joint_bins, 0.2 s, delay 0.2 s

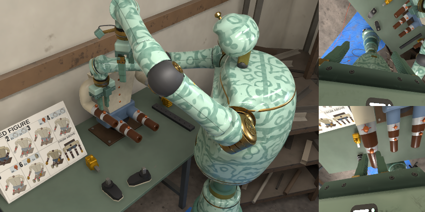R joints 74 9 -60 55 105 -127 -63, 570 -112 324, 0 0 -100, -56 -83 0, 22. L joints 138 18 -103 78 -93 128 -166, 403 83 656, 0 0 -100, 0 -100 0, 110. Torso joints 533. Base. Camera 145 1045 1268, 12 -78 -61, -99 -17 2

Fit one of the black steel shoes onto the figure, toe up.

126 131 127 136 128 130 140 51 128 128 128 128 128 128 128 255 128 128 128 128
